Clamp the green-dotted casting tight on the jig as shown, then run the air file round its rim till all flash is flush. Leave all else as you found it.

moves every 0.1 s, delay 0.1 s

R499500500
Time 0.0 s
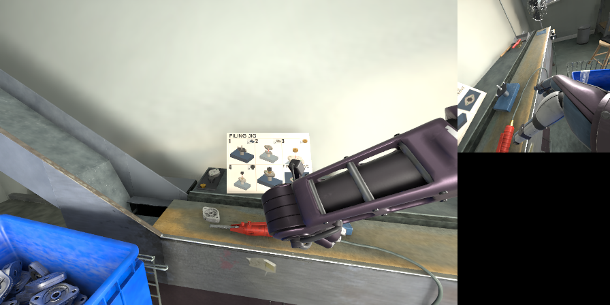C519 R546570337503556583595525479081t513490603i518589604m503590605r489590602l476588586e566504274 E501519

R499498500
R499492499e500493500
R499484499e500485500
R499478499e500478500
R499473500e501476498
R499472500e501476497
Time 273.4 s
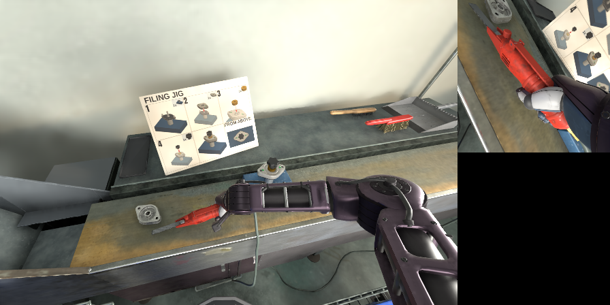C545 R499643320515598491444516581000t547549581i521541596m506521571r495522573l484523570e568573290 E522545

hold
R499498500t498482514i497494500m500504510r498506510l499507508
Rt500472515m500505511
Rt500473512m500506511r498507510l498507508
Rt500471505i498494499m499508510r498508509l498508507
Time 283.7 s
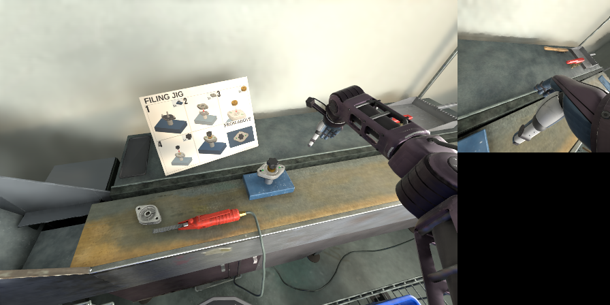C545 R575606372476597497564519574081t513489603i518588605m503589606r490590602l477588586e578557288 E522545

hold
R501500491502495503500
R503501483505490506500
R505502476507486509500
R504501474507485509500
R503502474506485509500
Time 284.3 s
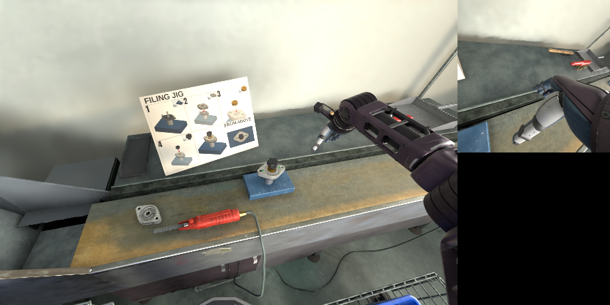C545 R577607366468595499552518583081t513489603i518588605m503589606r490590602l477588586e592560278 E522545

R503502474506484509500e528508470
R503503474507484510500
R504502474507484510500
R504502474507485510500
R504502475507485509500
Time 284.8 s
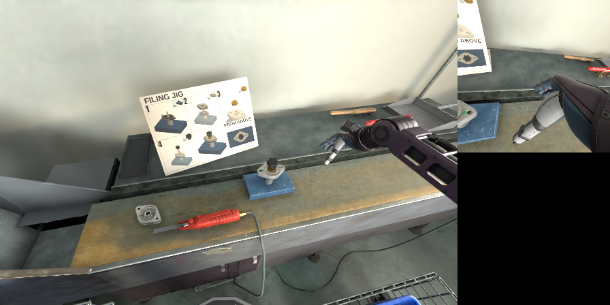C545 R578608353454589499525514596081t513489603i518588605m503589606r490590602l477588586e604566263 E522545

R504502476506485509500
R504502475506484509500
R503502477506485509500
R503502478506487509500
R503502480506488508500
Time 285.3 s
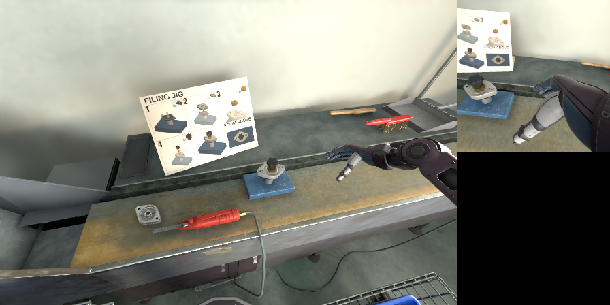C545 R580609342442581495499506600081t513489603i518588605m503589606r490590602l477588586e609573253 E522545

R502502483505489506500
R501501489503493504500
hold
hold
hold
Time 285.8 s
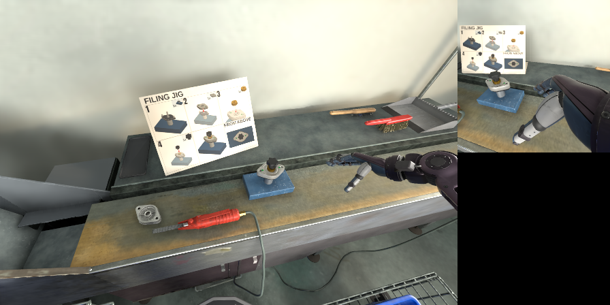C545 R581610336436577492487499599081t513489603i518588605m503589606r490590602l477588586e609576250 E522545

hold
hold
hold
hold
hold
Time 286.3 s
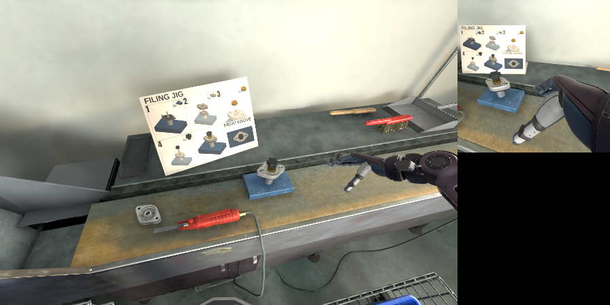C545 R581610336436576492487499599081t513489603i518588605m503589606r490590602l477588586e609576250 E522545

hold
hold
hold
hold
hold
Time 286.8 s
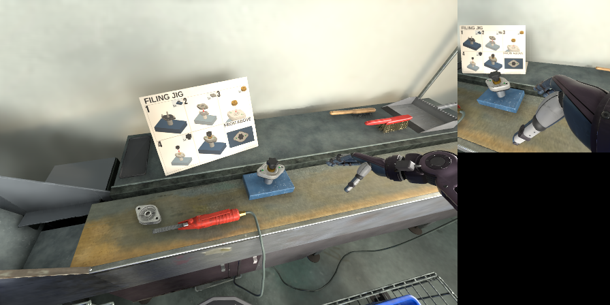C545 R581610336436577492487499599081t513489603i518588605m503589606r490590602l477588586e609576250 E522545

done
